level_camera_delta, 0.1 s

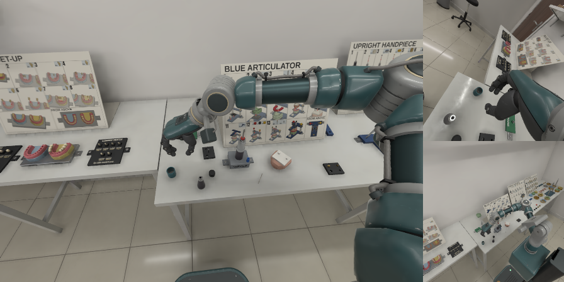R -94 402 309, -4 100 0, -100 -4 6, 29, tips 15 25 124, 23 68 125, 6 69 125, -10 40 65, -21 39 59. Base. Head -6 49. Camera 520, 0 75 66, 100 0 0

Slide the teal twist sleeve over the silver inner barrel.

R466528493501493501506t500496501i501505501m500503501r499500500l500500501 B500500500
